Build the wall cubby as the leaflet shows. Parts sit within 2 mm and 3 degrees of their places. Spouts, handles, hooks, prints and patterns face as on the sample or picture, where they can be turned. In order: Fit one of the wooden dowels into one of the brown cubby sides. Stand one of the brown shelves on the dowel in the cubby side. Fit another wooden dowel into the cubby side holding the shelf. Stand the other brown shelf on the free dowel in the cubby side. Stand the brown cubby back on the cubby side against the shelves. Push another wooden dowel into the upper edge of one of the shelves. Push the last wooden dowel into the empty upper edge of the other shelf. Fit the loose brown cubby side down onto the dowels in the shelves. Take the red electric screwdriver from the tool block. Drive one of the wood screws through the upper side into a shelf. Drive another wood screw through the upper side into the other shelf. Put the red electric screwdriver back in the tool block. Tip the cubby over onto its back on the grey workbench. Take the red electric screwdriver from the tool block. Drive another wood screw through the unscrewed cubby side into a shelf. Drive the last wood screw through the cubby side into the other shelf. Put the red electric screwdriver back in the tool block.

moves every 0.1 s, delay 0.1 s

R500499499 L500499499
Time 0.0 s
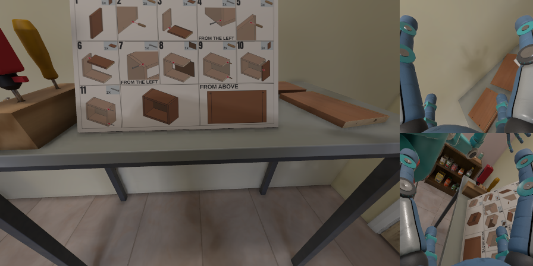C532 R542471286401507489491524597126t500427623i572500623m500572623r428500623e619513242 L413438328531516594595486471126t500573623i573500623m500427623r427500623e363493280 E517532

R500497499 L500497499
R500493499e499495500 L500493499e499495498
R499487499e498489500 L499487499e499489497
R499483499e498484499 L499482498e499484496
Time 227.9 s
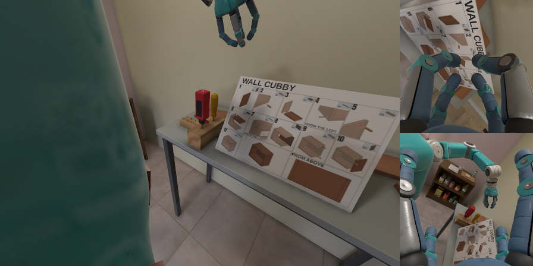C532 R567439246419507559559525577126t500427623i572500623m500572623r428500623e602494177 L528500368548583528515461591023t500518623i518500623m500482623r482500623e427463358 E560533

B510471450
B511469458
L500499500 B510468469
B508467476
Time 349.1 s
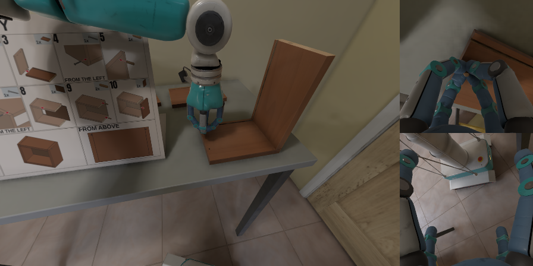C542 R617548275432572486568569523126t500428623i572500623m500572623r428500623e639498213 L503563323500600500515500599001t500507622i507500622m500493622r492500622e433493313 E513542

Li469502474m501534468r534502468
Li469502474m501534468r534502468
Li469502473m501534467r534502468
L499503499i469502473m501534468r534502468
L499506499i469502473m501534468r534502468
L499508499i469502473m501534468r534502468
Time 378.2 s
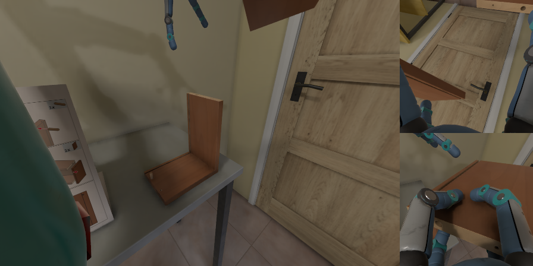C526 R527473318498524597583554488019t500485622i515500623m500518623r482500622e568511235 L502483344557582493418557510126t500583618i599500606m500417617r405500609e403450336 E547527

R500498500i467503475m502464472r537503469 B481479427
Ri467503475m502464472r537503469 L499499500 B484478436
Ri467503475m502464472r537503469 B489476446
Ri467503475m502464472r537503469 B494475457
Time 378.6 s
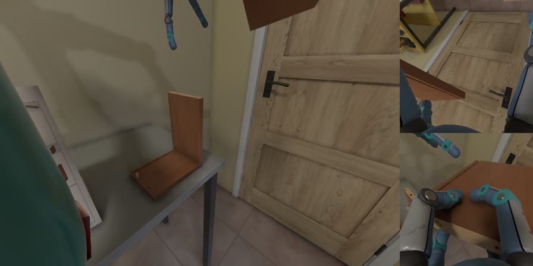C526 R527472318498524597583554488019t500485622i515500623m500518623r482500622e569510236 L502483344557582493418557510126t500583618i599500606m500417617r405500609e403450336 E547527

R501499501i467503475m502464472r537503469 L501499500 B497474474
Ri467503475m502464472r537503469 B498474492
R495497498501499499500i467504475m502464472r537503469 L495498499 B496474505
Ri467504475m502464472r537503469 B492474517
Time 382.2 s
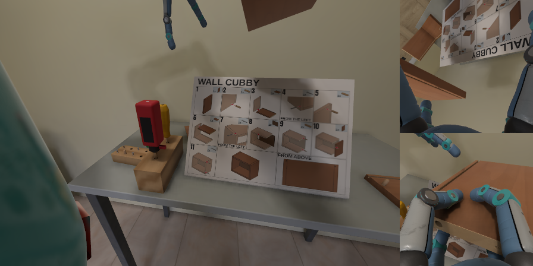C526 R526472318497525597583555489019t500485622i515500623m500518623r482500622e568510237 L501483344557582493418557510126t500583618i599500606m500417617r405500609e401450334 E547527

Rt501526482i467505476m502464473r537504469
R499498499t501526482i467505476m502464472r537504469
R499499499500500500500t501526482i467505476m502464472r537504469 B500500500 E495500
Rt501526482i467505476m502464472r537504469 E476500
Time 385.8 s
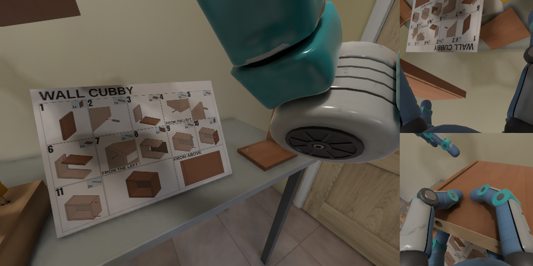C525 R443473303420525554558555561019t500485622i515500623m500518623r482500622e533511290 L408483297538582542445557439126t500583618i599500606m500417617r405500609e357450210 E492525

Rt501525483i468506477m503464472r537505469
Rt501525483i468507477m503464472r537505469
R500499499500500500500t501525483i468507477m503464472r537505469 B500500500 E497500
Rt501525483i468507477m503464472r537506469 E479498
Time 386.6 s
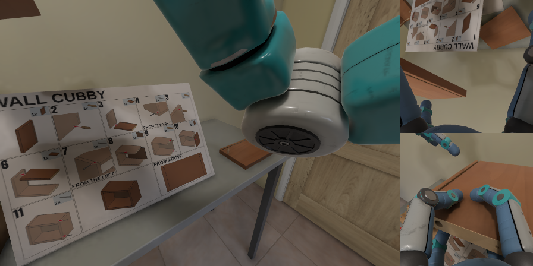C523 R428474288410526534543555572019t500485622i515500623m500518623r482500622e519511296 L395483275528582550460557429126t500583618i599500606m500417617r405500609e365451179 E479524

Rt501525483i468507477m503464472r537506469 E442493
Rt501525483i468507477m503464472r537506469
Rt501525483i468507477m503464472r537506469
Rt501525483i468507477m503464472r537506469
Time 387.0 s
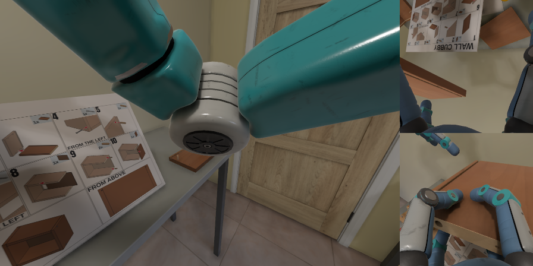C522 R416474269404526511524555580019t500485622i515500623m500518623r482500622e502512298 L387484248515582555479557421126t500583618i599500606m500417617r405500609e382451147 E465522

Rt501525483i468507477m503464472r537506469
R500498499t501525483i468507477m503464472r537506469
Rt501525483i468507477m503464472r537506469 L501499499
R502498499t501525482i468507476m503464472r537506468 L501499500 B500500502
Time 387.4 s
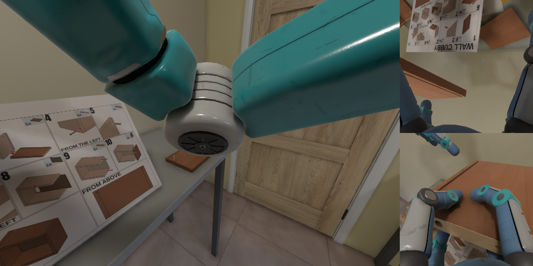C522 R416474268404526510523555580019t500485622i515500623m500518623r482500622e502512298 L387484247515582555479557421126t500583618i599500606m500417617r405500609e383451146 E465522

R502498500t501525483i468507477m503464472r537506469 B494500511
Rt501525483i468507477m503464472r537506469 B484500526
R503497495t501525482i468507476m503464472r537506468 L503497495 B477499543
R503496493t501525482i467507476m503464472r537506468 B474500552
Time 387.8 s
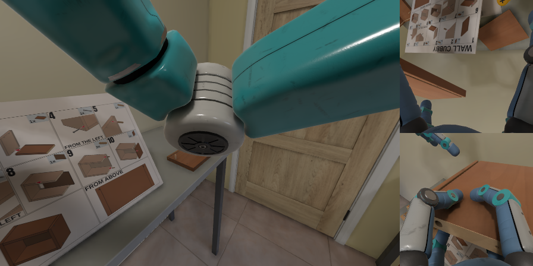C522 R416475269404526510524555580019t500485622i515500623m500518623r482500622e502512296 L387484247515582555479557420126t500583618i599500606m500417617r405500609e385451142 E465522

Rt501525483i467507477m503464472r537506469 L501498497 B478501549
Rt501525483i467507477m503464473r537506469 B487502538
Rt501525482i467507476m503464472r537506468 B502502522
Rt501525483i467507476m503464472r537506468 L500500503 B519502508
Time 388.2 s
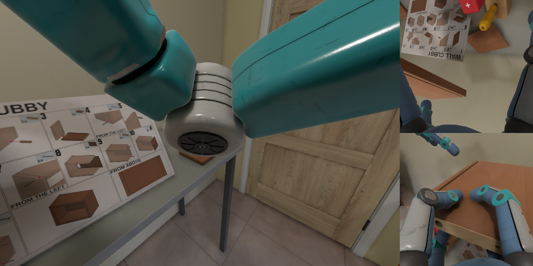C522 R416474268404526510523555580019t500485622i515500623m500518623r482500622e500512299 L387484247515582555479557421126t500583618i599500606m500417617r405500609e383451146 E465522

R500499503t501525483i467507476m503464472r537506468 L499500504 B534501498
Rt501525483i467507476m504464472r537506468 B540500489
Rt501525483i467507476m504464472r537507468 B538499489
Rt501525483i467507476m504464473r537507469 B527499489
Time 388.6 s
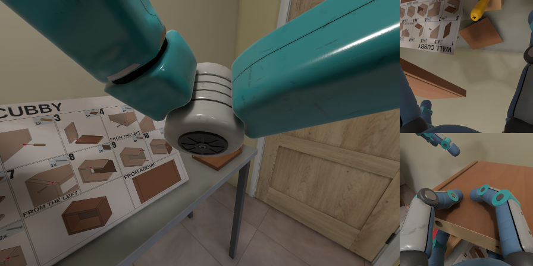C522 R416475269404526510524555580019t500485622i515500623m500518623r482500622e501512299 L387485247515582555479557420126t500583618i599500606m500417617r405500609e382451147 E465522

Rt501525483i467507476m504464473r537507469 B512499490
Rt501525483i467507476m504464473r537507469
Rt501525483i467507476m504464472r537507468
Rt501525483i467506476m504464472r537507468
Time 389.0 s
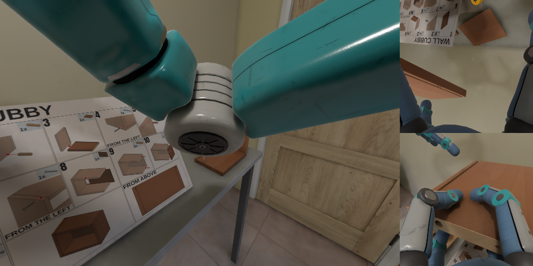C522 R416474268404526510523555580019t500485622i515500623m500518623r482500622e501512299 L387484247514582555479557421126t500583618i599500606m500417617r405500609e383451147 E465522

Rt501525483i467506476m504464473r537507469
Rt501525483i467506476m504464473r537507469
Rt501525483i467506476m504464473r537507469
Rt501524483i467506475m504464472r537507468
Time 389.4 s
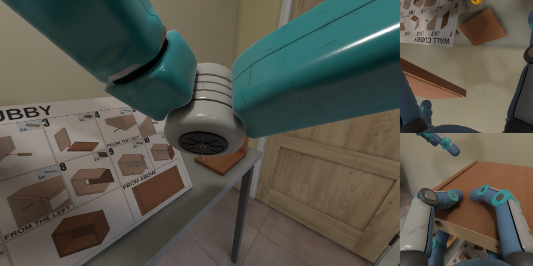C522 R416474268404526510523555580019t500485622i515500623m500518623r482500622e502512298 L387484247515582555479557421126t500583618i599500606m500417617r405500609e383451146 E465522

Rt501524483i467506475m504464472r537507468
Rt501524483i467506475m504464472r537507468
R501498500501500500500t501524483i467506475m504464472r537507468 B500500500
R504497502505498499500t501524483i467506475m504464472r537507468
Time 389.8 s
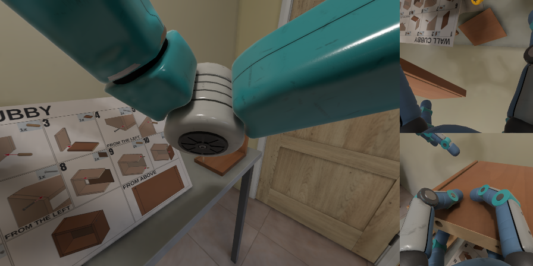C522 R416474268404526510524555580019t500485622i515500623m500518623r482500622e502512298 L387484247515582555479557421126t500583618i599500606m500417617r405500609e383451146 E465522

R507495506510496497500t501524483i467506475m504464472r537507468e502497506
R510494510514495496500t501524483i467506475m504464472r537507468e503498507
R512493511517494496500t501524483i467506475m504464472r537507468e505493513
R512492512518494496500t501524483i467506475m504464472r537507468e507487520
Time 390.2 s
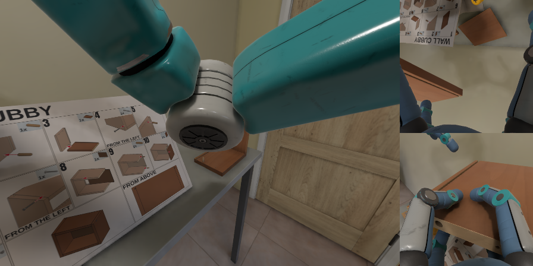C522 R419473272405530509521540589019t500485622i515500623m500518623r482500622e503510302 L387484247515582555479557421126t500583618i599500606m500417617r405500609e383451146 E465522

R512492512518494496500t501524483i467506475m504464472r537507468e507484522
R512492512518494495500t501524483i467506475m504464472r537507468
R512492512518494495500t501524483i467506475m504464472r537507468
R512492512517494496500t501524483i467506475m504464472r537507468
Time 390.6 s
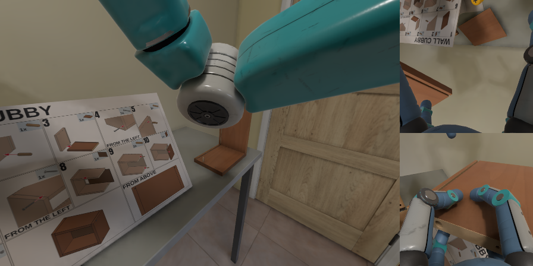C522 R424470277407535509514514598019t500485622i515500623m500518623r482500622e506502312 L387484247515582555479557421126t500583618i599500606m500417617r405500609e383451146 E465522

R513493512517494496500t501524483i467506475m504464472r537508468e513479523
R513493512518494496500t501524483i467506475m504464472r537508468e514476523
R512492512518494496500t501524483i467506475m504464472r537508468e513480519
R512493511517494495500t501524484i467506476m504463472r536508469e512482516
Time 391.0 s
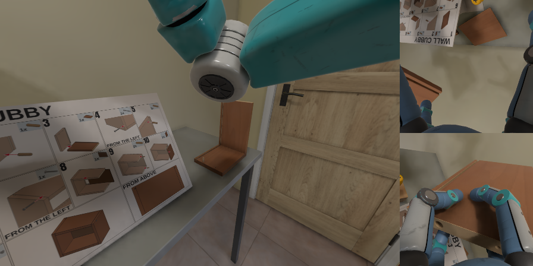C522 R429468283408539510505487599019t500485622i515500623m500518623r482500622e512494321 L387484247515582555479557421126t500583618i599500606m500417617r405500609e383451146 E465522

R512493511517494495500t501524484i467506476m504463472r536508469
R512493512518493495500t501524484i467506476m504464473r536508469
R512493512518493495500t501524484i468507476m504464472r536508469
R513493512517493495500t501524484i468507476m504464472r536508469
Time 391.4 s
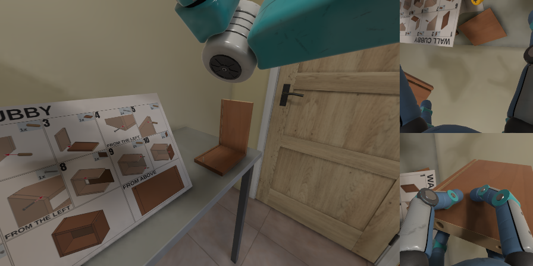C522 R434466288411544512493462592019t500485622i515500623m500518623r482500622e517486327 L387484247515582555479557421126t500583618i599500606m500417617r405500609e383451146 E465522

R513494512516493495500t501524484i467506476m504463471r536508469
R513495513516493495500t501524484i468507476m504463471r536508469
R513495513516492495500t501524484i468507477m504463471r536508469
R513496513516492494500t501524484i468507477m504464471r536508469
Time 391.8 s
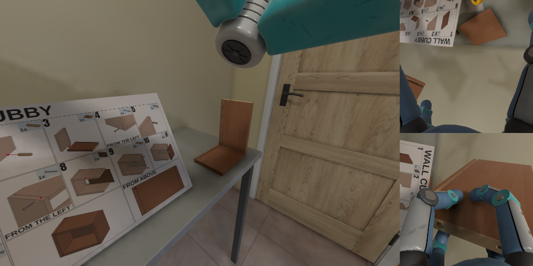C522 R440465294414549513479442579019t500486622i515500623m500518623r482500622e524480332 L387484247515582555479557421126t500583618i599500606m500417617r405500609e383451146 E465522

R513496512516492494500t501524484i468507477m504463471r536508469
R513497512516491494500t501524484i468507477m504463471r536508469
R513497513515491494500t501524484i468507477m504463470r536508469
R513497514515491493500t501524484i469507478m504463470r536508469
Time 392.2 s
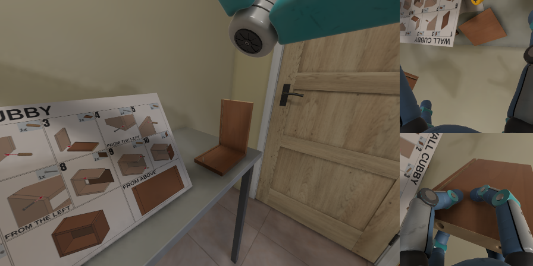C522 R445465300417554514463428559019t500486622i515500623m500518623r482500622e531475335 L387484247515582555479557421126t500583618i599500606m500417617r405500609e383451146 E465522

R514497513515491493500t501524484i469507478m504463470r536508469
R514497513515491493500t501524484i469507478m504463470r536508469
R513498513515491493500t501524484i469507479m504463470r536508470
R513498513515492494500t501524484i470507479m504462470r536508470
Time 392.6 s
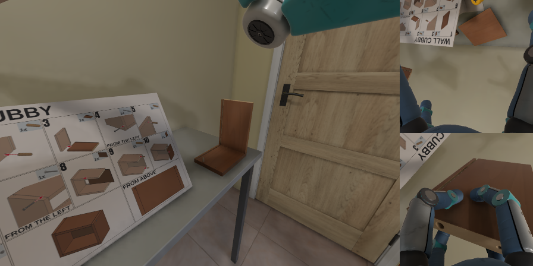C522 R451464306422560516448422536019t500486622i515500623m500518623r482500622e538471338 L387484247515582555479557421126t500583618i599500606m500417617r405500609e383451146 E465522

R514498513515491494500t501524484i469507478m504462469r536508469
R514497513515490493500t501524484i468507477m504462469r536508469
R514497514514490493500t501524484i469507479m504463470r536508470
R514498514514490493500t501524484i470507479m504463470r536508469
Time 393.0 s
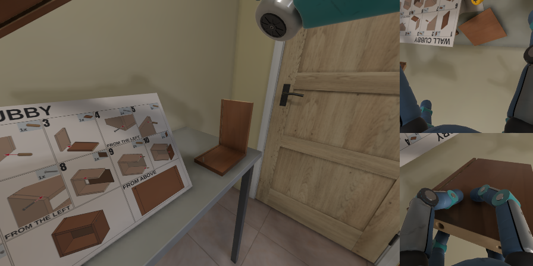C522 R457464312426565519436424510019t500486622i515500623m500518623r482500622e545468339 L387484247515582555479557421126t500583618i599500606m500417617r405500609e383451146 E465522

R513498513513491493500t501524484i470507480m504463470r536508470
R508497507507495496500t501524484i469507478m504462469r536508470
Rt501524484i469507478m504462469r536508470
R501498499t501524484i469507478m504463470r536508470
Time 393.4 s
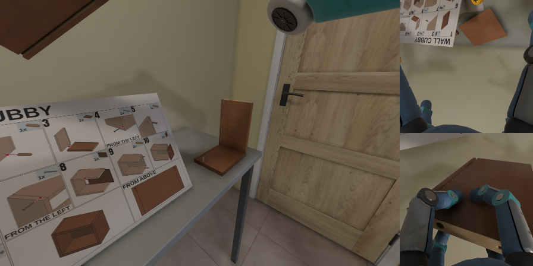C522 R461464316430568521430430492019t500486622i515500623m500518623r482500622e549466340 L387484247515582555479557421126t500583618i599500606m500417617r405500609e383451146 E465522

Rt501524484i469507479m504463470r536508470
R502498501501499500500t501524484i469507478m504463470r536508470
R507497506506495497500t501524484i469507478m504463469r536508470
R513497512511491494500t501524484i469507478m504462469r536508470
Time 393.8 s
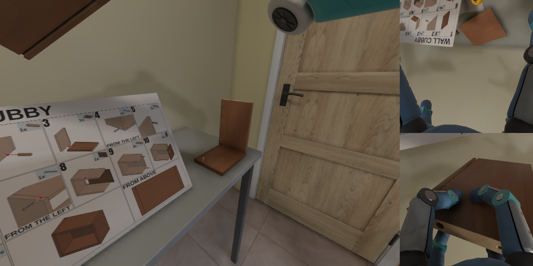C522 R461465317430568521429430490019t500486622i515500623m500518623r482500622e550466340 L387484247515582555479557421126t500583618i599500606m500417617r405500609e383451146 E465522

R516498515513489492500t501524484i470507479m504462469r536508470
R516498515512488491500t501524484i470507479m504463469r536508470
R515498514511488491500t501524484i470507479m504463469r536508470
R515497515512488491500t501524484i470507479m504462469r536508470
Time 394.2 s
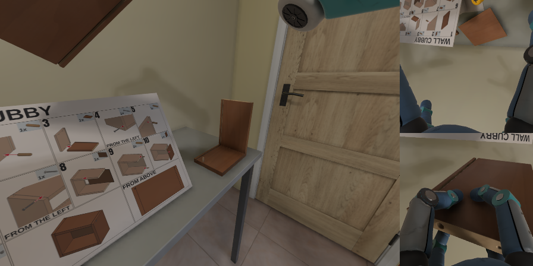C522 R468465324436573522424444466019t500486622i515500623m500518623r482500622e556464340 L387484247515582555479557421126t500583618i599500606m500417617r405500609e383451146 E465522

R515497516512488491500t501524484i469507478m504462469r536508470
R516498515511488491500t501524484i469507478m504462469r536508470
R516498515511488491500t501524484i470507478m504463469r536508470
R516498516511488491500t501523484i470507479m505463469r536508470
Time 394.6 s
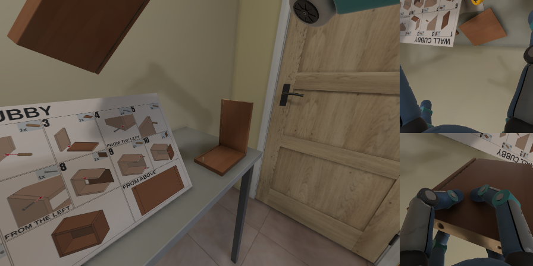C522 R475465331442578524426463444019t500486622i515500623m500518623r482500622e562462340 L387484247515582555479557421126t500583618i599500606m500417617r405500609e383451146 E465522

R516497516510487491500t501523484i470507478m505463469r536508470
R517498516510487491500t501524484i469507478m505462469r536508470
R517498517510487491500t501523484i469507478m505462469r535508470
R517498517509487491500t501523484i469507478m505463469r535508470
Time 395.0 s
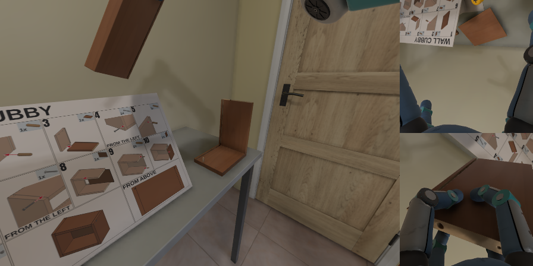C522 R482465338449582526435483426019t500486622i515500623m500518623r482500622e567461340 L387484247515582555479557421126t500583618i599500606m500417617r405500609e383451146 E465522

R517497517509486491500t501523484i469507478m505463470r535508470
R518497517509486491500t501523484i469507478m505463469r535508470
R518498518508486491500t501523484i469507478m505463469r535508470
R518498518507485491500t501523485i469507478m505463470r535508471
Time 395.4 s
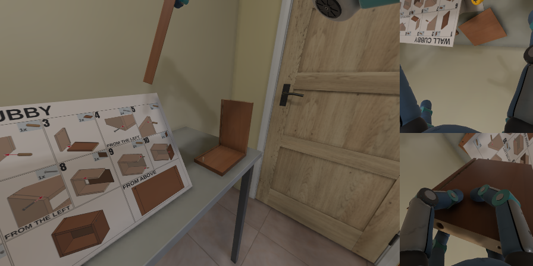C522 R489464346455585528451502413019t500486622i515500623m500518623r482500622e572460339 L387484247515582555479557421126t500583618i599500606m500417617r405500609e383451146 E465522

R518498518507485491500t501523485i469507478m505463470r535508471
R519498519508485490500t501523485i468507478m505463470r535508471
R519498519507485490500t501523485i468507477m505463470r535508471
R518501518507485490500t501523485i468507477m505463470r535508471
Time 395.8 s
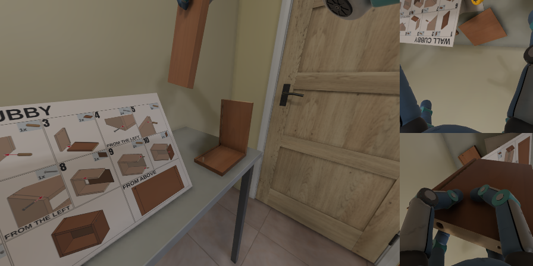C522 R498465356462589527477519405019t500485622i515500623m500518623r482500622e576460338 L387484247515582555479557421126t500583618i599500606m500417617r405500609e383451146 E465522

R518511517507486491500t501523484i468507477m505463470r535508471
R517523516506487492500t501523484i468507477m505463470r535508471
R512538511504491494500t501523484i468507476m505463470r535508471
R506548505503496497500t501523485i468507476m505463471r535508471
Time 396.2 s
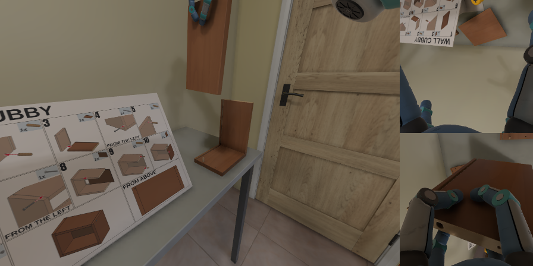C522 R504473362467590528496529404019t500485622i515500623m500518623r482500622e582464337 L387484247515582555479557421126t500583618i599500606m500417617r405500609e383451146 E465522

R502552501501498499500t501523485i467507476m505464471r535508471
R501552499t501523485i468507476m505464471r535508471
R501552499t501523485i467507475m505464471r535508471
R500552499t501523485i467507476m505463471r535508471
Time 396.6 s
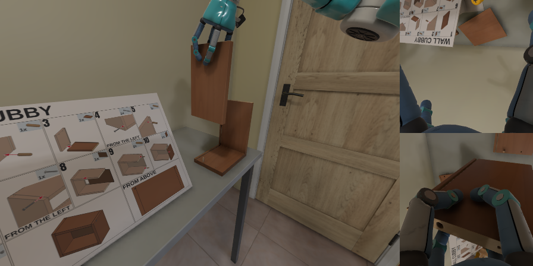C522 R505499363468590529499530405019t500485622i515500623m500518623r482500622e589475336 L387484247515582555479557421126t500583618i599500606m500417617r405500609e383451146 E465522

R500552498t501523485i467507475m505464471r535508471
R500548498t502523485i468507476m505464471r535508471
R501539499t502523484i468507476m505463470r535508471e505514497
R501527499t502523484i467507475m505463470r535508471
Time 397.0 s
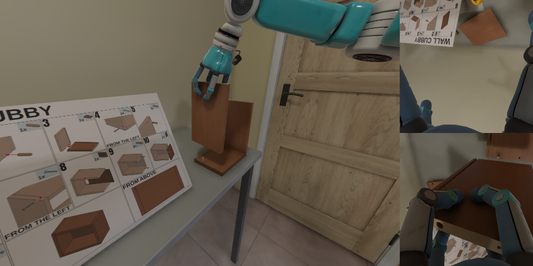C522 R505519363468590529499530405019t500485622i515500623m500518623r482500622e592483335 L387484247515582555479557421126t500583618i599500606m500417617r405500609e383451146 E465522

R501512499t502523484i467507475m505464470r535508471
Rt502523485i468507476m505464471r535508471
Rt502523484i468507476m505464471r535508471
Rt502523485i467507476m505464471r535508472
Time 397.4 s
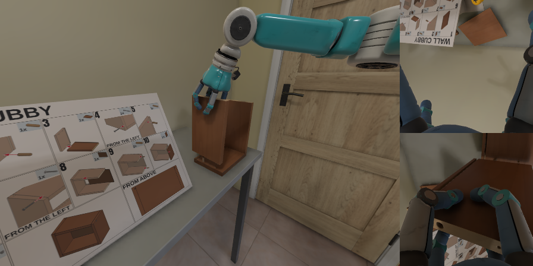C522 R505524363468590529499530405019t500485622i515500623m500518623r482500622e592485334 L387484247515582555479557421126t500583618i599500606m500417617r405500609e383451146 E465522

Rt502523484i467507475m505463470r535508471
Rt502523485i467507476m505463471r535508472
R500497499t502523485i468507476m505464471r535508472
Rt502523485i468507476m505464471r535508472
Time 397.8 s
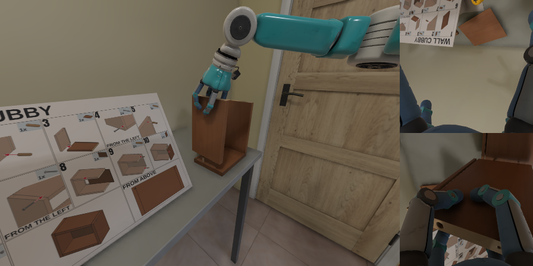C522 R505524363468590529499530405019t500485622i515500623m500518623r482500622e592485334 L387484247515582555479557421126t500583618i599500606m500417617r405500609e383451146 E465522

Rt502523485i467507476m505464471r535508472
Rt502523484i467507475m505463470r535508471
Rt502523485i467507476m505463471r535508472
Rt502523485i468507476m505464471r535508472
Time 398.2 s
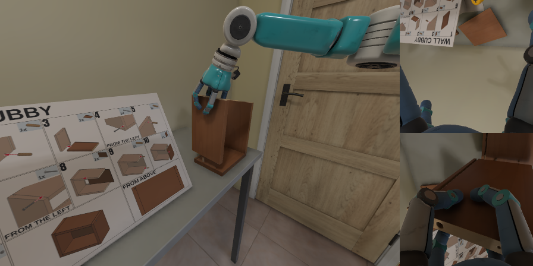C522 R505524363468590529499530405019t500485622i515500623m500518623r482500622e592485334 L387484247515582555479557421126t500583618i599500606m500417617r405500609e383451146 E465522

R502499500499499499500t502523485i468507476m506464471r535508472
R504502501498497498500t502523485i467507476m505464471r535508472
R504503501498497498500t502523485i467507475m505463470r535508472
Rt502523485i467507475m506463470r535508472
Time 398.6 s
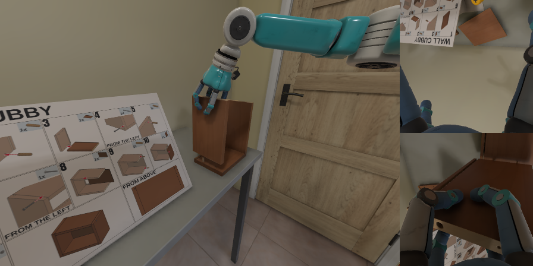C522 R506525363469592526502528404019t500485622i515500623m500518623r482500622e592485334 L387484247515582555479557421126t500583618i599500606m500417617r405500609e383451146 E465522

Rt502523485i468507476m506464471r535508472
Rt502523485i468507476m506464471r535508472
Rt502523485i467507476m506464471r535508472
R501500499t502523485i467507475m506463470r534508472
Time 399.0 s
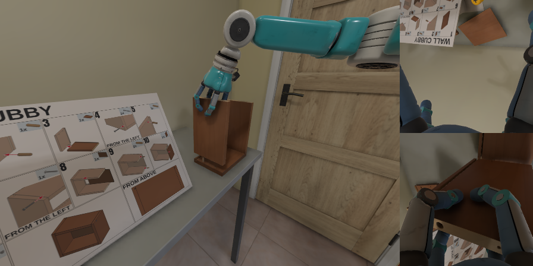C522 R506526364469592525503528404019t500485622i515500623m500518623r482500622e592485334 L387484247515582555479557421126t500583618i599500606m500417617r405500609e383451146 E465522

R501503498t502523485i467507475m506463470r534508472
R501506498t502523485i468507476m506464471r534508472
R501506499t502523485i468507476m506464471r534508472
R501505499t502523485i468507476m506464471r534508472
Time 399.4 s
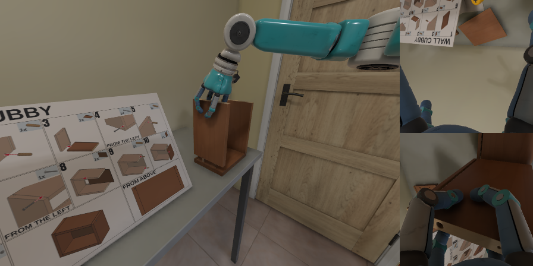C522 R506528363469592526503528404019t500485622i515500623m500518623r482500622e592486334 L387484247515582555479557421126t500583618i599500606m500417617r405500609e383451146 E465522

R501505499t502523485i468507476m506464471r534508472
R500505499499500499500t502523485i469507477m506464471r534508472
R500504499t502523485i470508479m506464471r534508472
Rt502523485i470508479m506464471r534509473
